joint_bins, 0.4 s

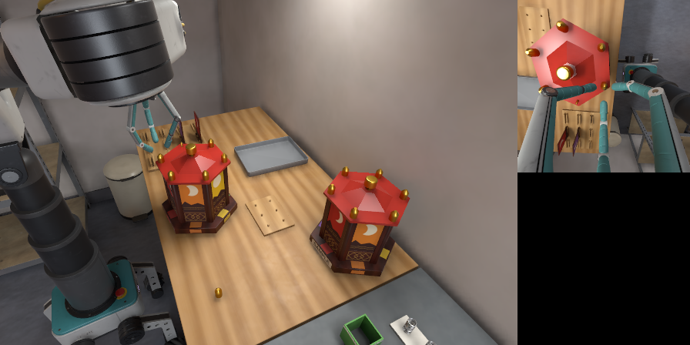R joints 108 52 -106 128 -83 82 105, 341 -142 245, 0 0 -100, -86 50 0, 34, tips 0 -22 200, 21 12 199, -20 12 199. Torso joints 442. Camera 254 -837 674, 38 68 -63, 88 -48 1

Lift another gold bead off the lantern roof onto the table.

116 126 122 128 113 120 131 32 128 133 128 125 126 128 131 126 128 128
